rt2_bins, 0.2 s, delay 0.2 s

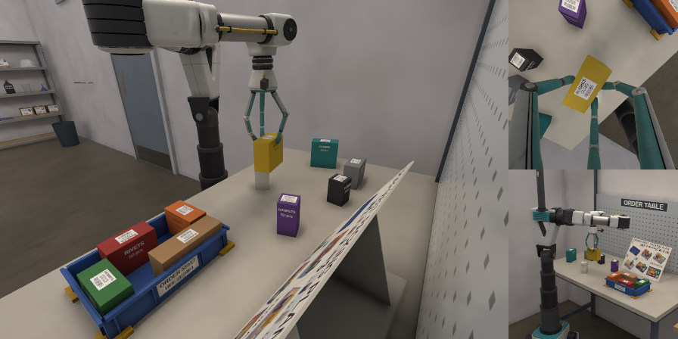R 316 -267 214, -1 0 -100, -97 26 1, 48, tips 0 -47 200, 17 13 201, -17 13 201. Base. Camera 470 -982 432, -23 88 -41, 97 24 -4

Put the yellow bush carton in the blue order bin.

0 114 92 127 129 128 123 207 128 128 128 128 128 128 128 128 128 128 128 128
